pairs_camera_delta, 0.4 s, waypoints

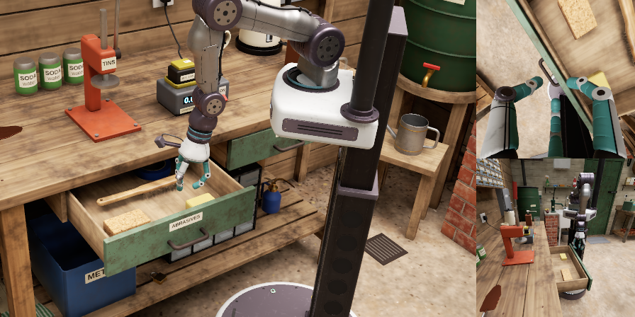R -131 60 1672, -27 86 44, 40 -31 86, 38, tips 0 -27 123, 21 12 122, -22 12 122. Camera 1865, 8 -84 -54

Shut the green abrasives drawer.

position x=+14 y=+94 z=-27 rotation rx=-2.4 ry=-17.8 rz=-1.6 grip=-9 thumb thumb_x=+0 thumb_y=+4 thumb_z=+1 index index_x=-2 index_y=-2 index_z=+1 middle middle_x=+3 middle_y=-2 middle_z=+1
